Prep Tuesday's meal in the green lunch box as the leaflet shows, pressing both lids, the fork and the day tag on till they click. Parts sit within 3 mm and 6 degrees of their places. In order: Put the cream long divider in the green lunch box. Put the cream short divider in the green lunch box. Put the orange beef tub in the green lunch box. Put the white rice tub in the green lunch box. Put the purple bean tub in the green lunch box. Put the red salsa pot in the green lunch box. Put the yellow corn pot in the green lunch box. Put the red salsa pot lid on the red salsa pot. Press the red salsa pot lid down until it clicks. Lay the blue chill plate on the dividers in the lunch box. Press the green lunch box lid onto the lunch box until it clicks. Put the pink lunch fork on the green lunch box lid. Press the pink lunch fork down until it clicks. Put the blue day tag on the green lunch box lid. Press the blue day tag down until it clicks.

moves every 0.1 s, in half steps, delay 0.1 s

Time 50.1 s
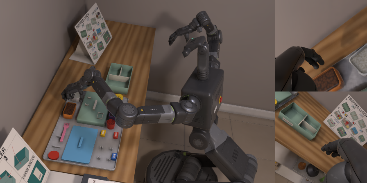C539 R596761702501600500401500511096t515488623i521606624m504606625r487607622l472604602e661763743 L442810602500600500599500490064t515493624i524413625m506414625r490459566l478461560e517771538

L488514482
L497504493
hold
L503498500
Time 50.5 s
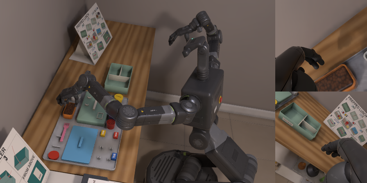C539 R596761702501600500401500511096t515488623i521606624m504606625r487607622l472604602e661763743 L438812596500600500599500490064t515493624i524413625m506414625r490459566l478461560e517772537

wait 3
L502498501
hold
hold
L503498500
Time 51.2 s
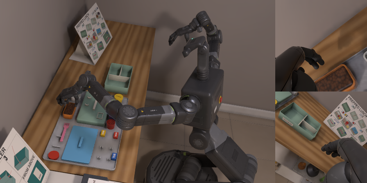C539 R596761702501600500401501511096t515488623i521606624m504606625r487607622l472604602e661763743 L438812597500600500599500490064t515493624i524413625m506414625r490459566l478461560e517772537

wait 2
L506514499
L510530500
L508538499
L504532498
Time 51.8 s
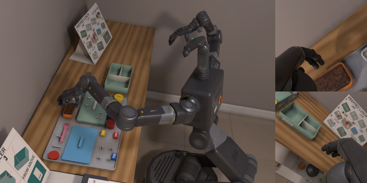C539 R596761702501600500401500511096t515488623i521606624m504606625r487607622l472604602e661763743 L439816597500600500599500490064t515493624i524413625m506414625r490459566l478461560e518774536

L503518500
hold
hold
Lt500496500i500504500m500503500
Lt500494500i500506500m500505500
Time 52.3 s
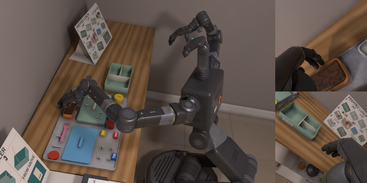C539 R596761702501600500401500511096t515488623i521606624m504606625r487607622l472604602e661763743 L440820597500600500599500490064t515493624i524413625m506414625r490459566l478461560e518776535

Lm500505500
Lt500495500i500506500m500505500
Lt500501500i500505500m500505500
Lt500495500i499502500m500502499
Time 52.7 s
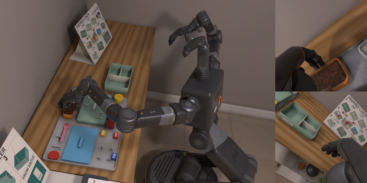C539 R596761702501600500401500511096t515488623i521606624m504606625r487607622l472604602e661763743 L440820597500600500599500490055t515488624i524419625m506419625r490459566l478461560e518776535

Lt501484499i499506500m500506499r500500498l501500498
Lt502473496i499509499m500509498r500500497
L503494500t502473495i499512499m500511498l501499497
L501472498t502473494i499514498m500514497r500500497
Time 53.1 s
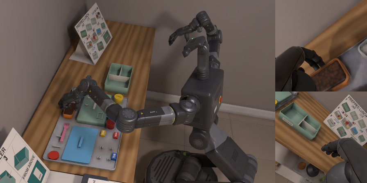C539 R596761702501600500401500511096t515488623i521606624m504606625r487607622l472604602e661763743 L440820597500600500599500490052t515486624i524420625m506420625r490459564l479461558e518776535

L502444501i499515498r500500497l501500497
L510414510l500500498
L524406522r500500497l500500498e500456514
L546428545500502497500l500500498
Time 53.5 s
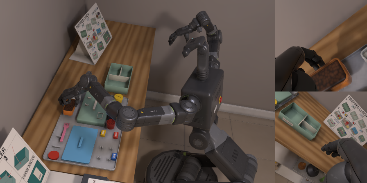C539 R596761702501600500401501511096t515488623i521606624m504606625r487607622l472604602e661763743 L440811597500600500600500490051t515486624i524420625m506420625r490460561l479460555e518772536

L569462566499502494500
L580488577499500492500r500499497l500499498
L581492579499500492500
L581492579e490484542
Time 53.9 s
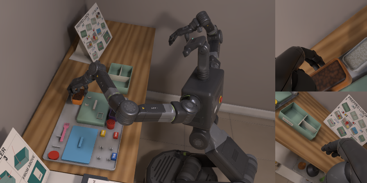C539 R596761702501600500401501511096t515488623i521606624m504606625r487607622l472604602e662763743 L453801609503600500599497489051t515486624i524420626m507420625r490459559l479460553e517767540

L582492578499500494500r500499499l500499499e492484543
L583494576500500493500e491484550
L584496579500502493500e492484556
L582496578500502493500r499499499
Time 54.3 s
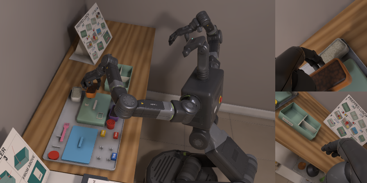C539 R596761703500600500401500511096t515488623i521606624m504606625r487607622l472604602e661763743 L470801626508600499599492489051t515486624i524420626m507420625r490458557l478459551e515764549

L582496578499500492500
L581496579499500492500
L581498579
L582498578499502494500e504488577
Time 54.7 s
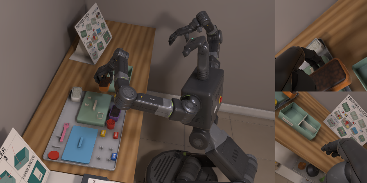C539 R596761703501600500401501511096t515488623i521606624m504606625r487607622l472604602e661763743 L487801643513599498599487489051t515486624i524420626m507420625r490457556l478458551e514762562

L582498575500502493500e509486577
L579496576500500493500e514486581
L573500569500500493500
L558512553
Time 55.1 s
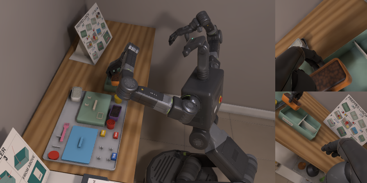C539 R596761703500600500401500511096t515488623i521606624m504606625r487607622l472604602e661763743 L503801659517599498598483489051t515486624i524420626m507420625r490457556l478458551e516759578

L535524530
L513518509
hold
hold
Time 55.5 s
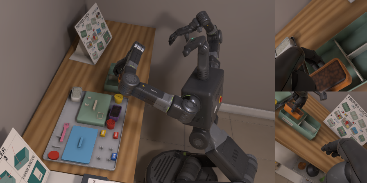C539 R596761703501600500401501511096t515488623i521606624m504606625r487607622l472604602e661762743 L512804667519598497597481488051t515486624i524420626m507420625r490457556l478458551e517761587

hold
hold
hold
hold
L498496496
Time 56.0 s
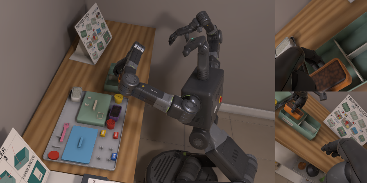C539 R596761703500600500401500511096t515488623i521606624m504606625r487607622l472604602e661762743 L512805667519598497597481488051t515486624i524420626m507420625r490457556l478458551e517761587

hold
hold
hold
L501514498
L501530498
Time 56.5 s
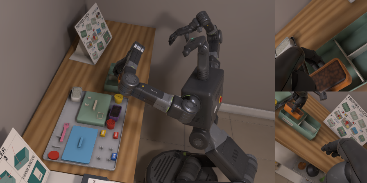C539 R596761703500600500401500511096t515488623i521606624m504606625r487607622l472604602e661762743 L511805667519598498597481488051t515486624i524420626m507420625r490457556l478458551e517761586

L500542497
L498542499502500501500
L498542499500500503500
L498536499
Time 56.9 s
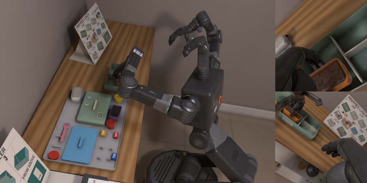C539 R596761703501600500401501511096t515488623i521606624m504606625r487607622l472604602e661762743 L511814667519598498598481488051t515486624i524420626m507420625r490457556l478458551e516765586

L501526498e499508502
L501516498
hold
L501500498
